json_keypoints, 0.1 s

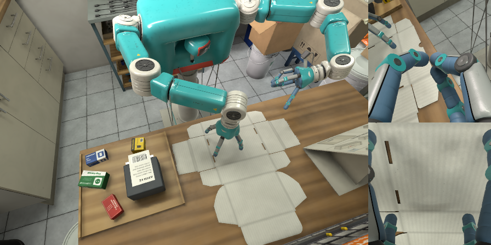R 548 -16 850, 1 -1 -100, 74 68 0, 126, tips 0 -73 123, 72 0 123, 0 72 123, -72 0 123. L 427 237 954, -26 -90 -36, -91 9 41, 97, tips 0 10 123, 11 0 123, 0 -101 104, -11 0 123. Base. Camera 811 -233 1488, -51 12 -85, 29 96 -4
{"right": {"points": [546.6, -14.7, 969.5, 493.9, -65.3, 849.5, 601.6, 33.5, 849.6], "thumb": [0.0, -72.6, 123.2], "index": [72.4, 0.0, 123.3], "middle": [0.0, 72.4, 123.3], "ring": [-72.4, 0.0, 123.3]}, "left": {"points": [458.2, 344.4, 997.5, 374.3, 242.3, 978.1, 480.6, 231.5, 929.8], "thumb": [0.0, 10.2, 123.0], "index": [10.5, 0.0, 123.3], "middle": [0.0, -100.5, 104.3], "ring": [-10.6, 0.0, 123.3]}, "base": [0.0, 0.0, 0.000]}

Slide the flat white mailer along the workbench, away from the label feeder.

{"right": {"points": [547.5, -15.7, 964.8, 494.9, -66.3, 844.7, 602.5, 32.5, 844.8]}, "left": {"points": [458.2, 344.4, 997.4, 374.1, 242.4, 978.1, 480.6, 231.5, 929.6], "thumb": [0.0, 10.3, 123.0], "index": [10.3, 0.0, 123.2], "middle": [0.0, -100.3, 104.5], "ring": [-10.3, 0.0, 123.2]}, "base": [-0.1, 0.0, 0.000]}
